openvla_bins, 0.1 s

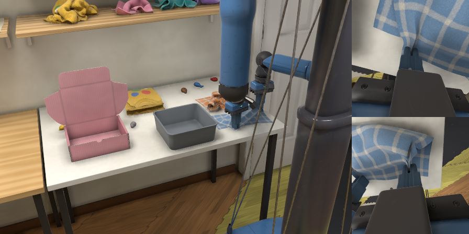R 387 -51 1612, 2 88 47, 93 -19 32, 3. L 268 38 1559, 4 87 49, 83 -30 46, 2. Base. Camera 1584, -3 -88 -48

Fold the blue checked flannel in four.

127 128 127 128 128 128 2 127 123 129 129 129 129 0 128 128 128
